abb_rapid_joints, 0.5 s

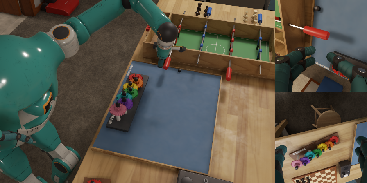R joints 125 110 -53 133 130 -91 -38, 333 -250 251, 16 23 -96, -17 96 20, 126, tips 0 -75 146, 12 74 147, -12 74 147. L joints 108 102 -73 111 -86 115 -35, 390 479 134, -28 39 -88, 32 -83 -47, 20, tips 0 19 146, 12 -18 147, -12 -18 147. Torso joints 362. Base. Camera 855 -462 952, -38 61 -70, 85 53 0
T_ROB_R: MoveAbsJ [124.6,110.2,-53.3,133.4,129.9,-91.2,-37.9], vmax, fine, tool0;
T_ROB_R: g_MoveTo 126.1;
T_ROB_R: Set_thumb [0.0,-74.9,145.6];
T_ROB_R: Set_index [11.5,73.6,146.7];
T_ROB_R: Set_middle [-11.5,73.6,146.7];
T_ROB_L: MoveAbsJ [107.5,102.3,-72.9,110.8,-86.1,115.3,-35.2], vmax, fine, tool0;
T_ROB_L: g_MoveTo 20.3;
T_ROB_L: Set_thumb [0.0,19.1,145.8];
T_ROB_L: Set_index [11.5,-18.5,146.7];
T_ROB_L: Set_middle [-11.5,-18.2,146.7];
Set_torso [362.4];
Set_base [0.0,0.0,0.0];

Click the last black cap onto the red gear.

T_ROB_R: MoveAbsJ [124.6,110.2,-53.4,133.4,129.9,-91.2,-37.9], vmax, fine, tool0;
T_ROB_L: MoveAbsJ [130.5,95.3,-104.8,100.4,-91.9,115.1,-7.9], vmax, fine, tool0;
T_ROB_L: g_MoveTo 20.1;
T_ROB_L: Set_thumb [0.0,19.2,145.8];
T_ROB_L: Set_index [11.5,-18.5,146.6];
T_ROB_L: Set_middle [-11.5,-17.8,146.3];
Set_base [0.0,0.1,0.0];
